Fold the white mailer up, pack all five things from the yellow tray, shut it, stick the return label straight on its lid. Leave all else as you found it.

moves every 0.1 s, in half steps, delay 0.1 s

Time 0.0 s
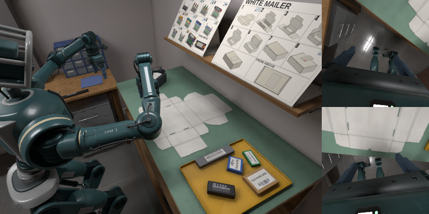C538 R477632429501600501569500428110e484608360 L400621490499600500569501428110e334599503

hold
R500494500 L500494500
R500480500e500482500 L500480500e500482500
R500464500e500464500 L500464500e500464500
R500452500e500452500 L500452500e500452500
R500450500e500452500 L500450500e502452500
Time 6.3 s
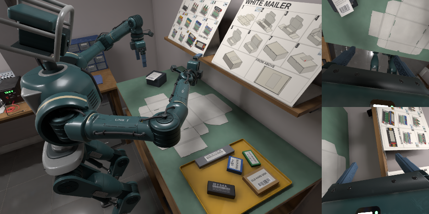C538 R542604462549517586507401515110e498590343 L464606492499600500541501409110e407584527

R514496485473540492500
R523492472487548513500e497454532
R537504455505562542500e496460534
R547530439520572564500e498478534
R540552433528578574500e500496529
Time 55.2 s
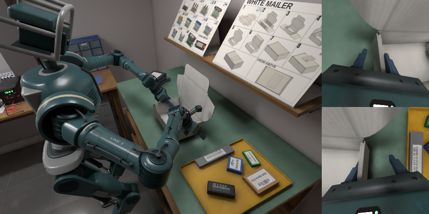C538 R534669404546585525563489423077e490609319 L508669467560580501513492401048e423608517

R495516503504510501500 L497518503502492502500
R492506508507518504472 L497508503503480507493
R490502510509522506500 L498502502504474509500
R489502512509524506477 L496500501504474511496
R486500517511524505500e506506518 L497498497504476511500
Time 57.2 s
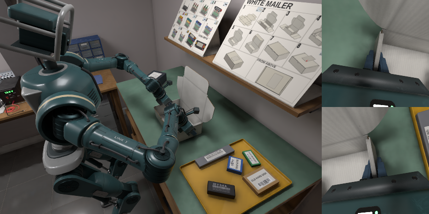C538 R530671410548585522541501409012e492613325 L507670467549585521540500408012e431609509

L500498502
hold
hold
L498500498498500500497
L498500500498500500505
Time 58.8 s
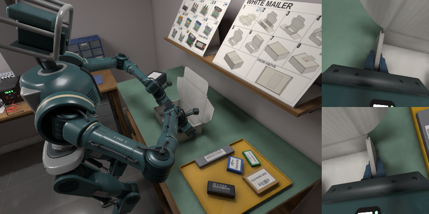C538 R530673410549585522541500409008e492614325 L507673467549584523541501409010e431610508

R500536498500500502500 L500532500
R500540498498500502500 L500530502500502502500
R501542496496500501500 L500530502502502502500
R501542496496500501509 L500530502
R501542496
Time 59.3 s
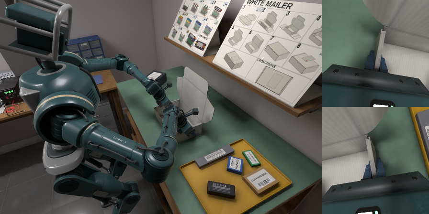C538 R531673410550584522541499409009e492614326 L507674467547585523541502409009e432611508

hold
R502534498498500500500 L502528502
hold
hold
hold
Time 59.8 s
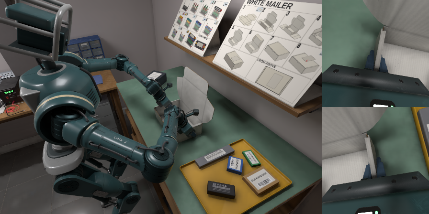C538 R530674410548585521541499409009e492614326 L507674467547585523541502409009e432611508

hold
hold
hold
hold
hold
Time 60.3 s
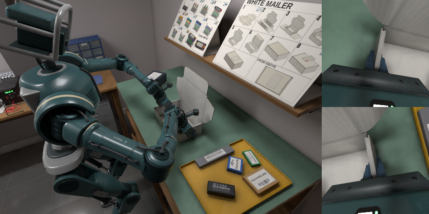C538 R530674410548585521541499409009e492614326 L507674467547585523541502409009e432611508

hold
hold
hold
hold
hold
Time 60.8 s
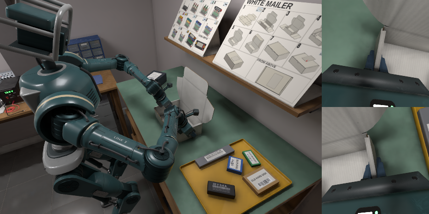C538 R530674410548585521541499409009e492614326 L507674467547585523541502409009e432611508

hold
hold
R505532497497500497500 L501530504504502501500
R505532495493500494514 L499532506508502502514
R506532491489500493503 L498532508512502503503
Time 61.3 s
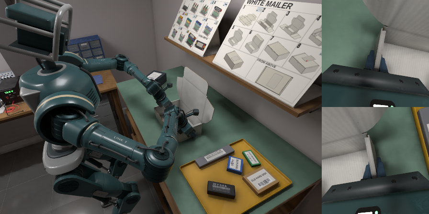C538 R530674410548585520541498409014e492614327 L507674467547585524541503409010e432611507

R506532491487500493500 L498534510516500504506
R506534491488500491500 L497534512515500505500
R508534492488502491506 L497534514515498505509
R508534490486502491500 L497534514516498504500
R509534488486504491509 L497534514516498504510
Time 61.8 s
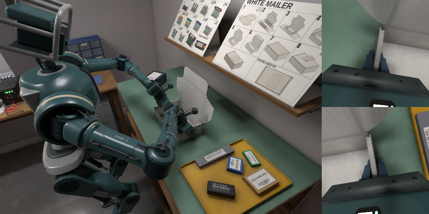C538 R531675409551585513542488410020e493614329 L506674467544585528539511408015e434610505

R507534489490502492500 L497534514518496504500
R506534491492502492500 L497532512514498501500
R506534491494502492500
R506534493
L500534508507498497500
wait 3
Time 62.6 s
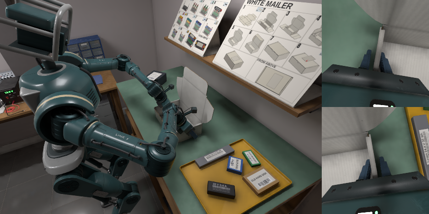C538 R531675409552585509542484411025e493614330 L506674468541585533539517409025e435610504

hold
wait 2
R506536493495504493504 L500536508507498497504
R506538493
L500538508
hold
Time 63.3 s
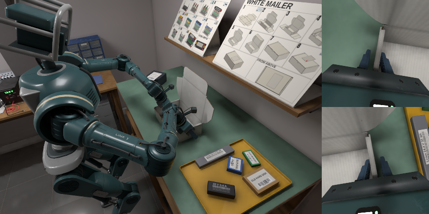C538 R531675408553584508541482411029e493614331 L506674468541585534539517410029e435610503

R505540495
L501540506
hold
hold
hold
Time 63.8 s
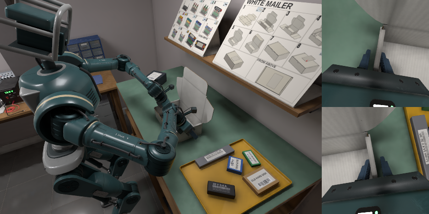C538 R531675408553584508541482411029e493615331 L506675468541585534539517410029e435610503

hold
hold
hold
R505540495499500496500
hold
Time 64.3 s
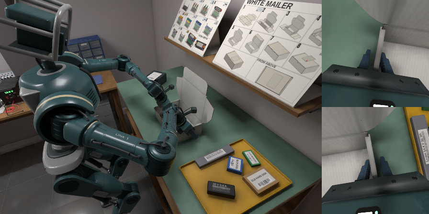C538 R531675408553585508541483411029e493615331 L506675468540585534539517410029e435610503

hold
hold
hold
hold
hold
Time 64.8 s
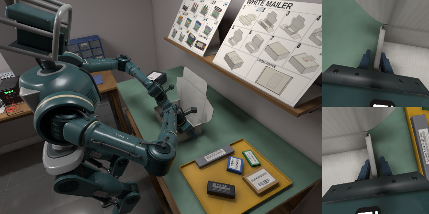C538 R531675408552585508541482411029e493615331 L506675468540585534539517410029e435610503

hold
hold
hold
R505522497501502494505 L501518506505500495505
R504504499503502495515 L503498505501500494515e496492507
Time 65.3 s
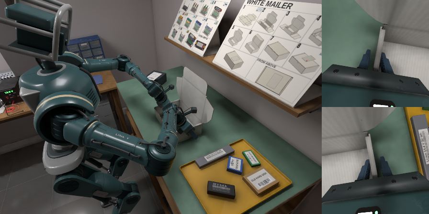C538 R531675408552585507541483411029e493614331 L506674468540585534539518410031e435610504

R504486501511500498500 L504482501496500491500e493486515
R503472505516500500508 L507466497489500487507
R498462510521500505500e496478472 L504458491480500487500
R492462510523500509500e494480472 L502462490477500491500
R494478507517500508500 L500480492485500495500
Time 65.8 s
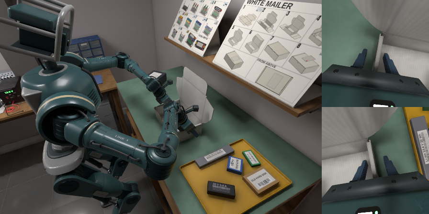C538 R530667410548586520541499409046e492611325 L506666467547586522540502409047e432607509

R498494502 L501494496
R500502500
hold
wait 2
R500504500 L500504500
R500506500 L498506500
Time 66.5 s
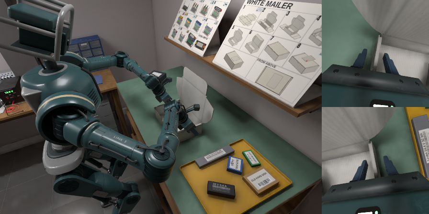C538 R530667410547586522541500409046e492611324 L506666467547586521540501409047e431607510

hold
hold
hold
R498462500500500502500 L498460498500500502500
R499426496499498504504 L497420495
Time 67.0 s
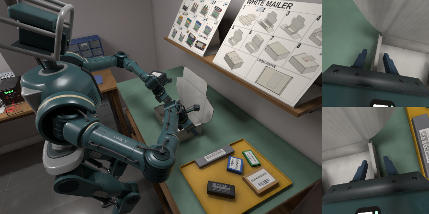C538 R530665410546586521541500409046e492610324 L506664467547586521540501409047e431606510

R505420477497492503500 L494406499498512502500
R511442451495486505505 L489426504498526502500e475456531
R521466423494482507500 L489444512498534502500
R527484408494478507506 L487458511498538500500
R529496400494476507500 L487466511498540500500
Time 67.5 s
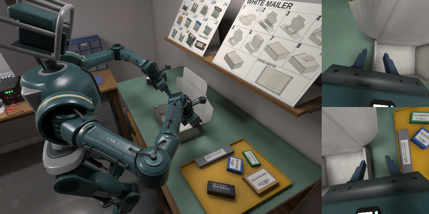C538 R534651395539589523553499415062e487602311 L503645468549587509519499402047e425596517

R529498400495476505505 L487466513498540500500
R529500398495476505500 L487466513498540500500
R529504398494476507506 L487466511498540500500
R529506398492474506500 L487466511498540500500
R529510398492474506505 L489466514498540500500
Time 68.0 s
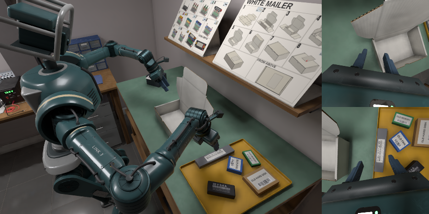C538 R542652369528592526570499429073e477599298 L500636471549587489483497402047e415593524

R529512398493476505500 L490468516498540502500
R529516398493476505506e485490484 L494470517498538502503
R527518399493476505500 L500472520498538500500
R529516400495476505505 L503474523498540500496
R527518399492474506500 L510476527498540500500
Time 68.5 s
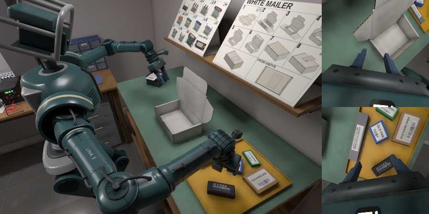C538 R549655343518595526584499446089e473598294 L498628475541586470450494414046e411593526

R525518405492476506500 L516480528498540500500
R516512440495486503500 L524484530498540500500
R507504477 L529486533498540500500
L533488536498540500500
L534488538498540500503
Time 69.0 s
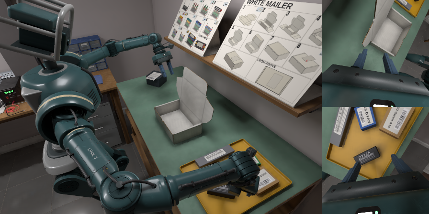C538 R553658329512596525590500456089e474599295 L505623484527585455422492438046e418594522

L535488537500540500500
L531488534500536500496
L518492522500522500500
L506496510500508500500
hold
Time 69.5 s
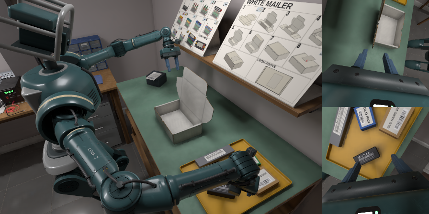C538 R553658329512596525590500456089e474599295 L510620490515585449409491459045e429591513

hold
hold
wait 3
R500498500 L500498502
hold
hold
